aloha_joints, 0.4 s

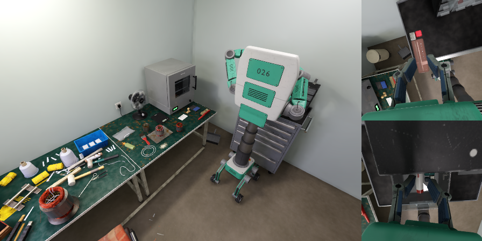R joints 127 -17 43 49 -34 -75 56, 609 52 506, 19 -3 -98, -20 -98 0, 28. L joints 154 40 63 112 122 83 -118, 419 222 648, 34 0 -94, 0 -100 0, 23. Torso joints 425. Base. Camera -1432 -455 1351, 54 58 -61, 73 -68 -1
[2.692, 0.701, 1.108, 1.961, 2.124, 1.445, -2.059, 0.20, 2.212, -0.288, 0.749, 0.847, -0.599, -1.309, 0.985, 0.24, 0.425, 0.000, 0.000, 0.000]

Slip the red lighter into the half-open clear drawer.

[2.693, 0.701, 1.108, 1.962, 2.124, 1.445, -2.058, 0.00, 2.232, -0.289, 0.755, 0.814, -0.584, -1.352, 0.967, 0.24, 0.425, 0.000, 0.000, 0.000]
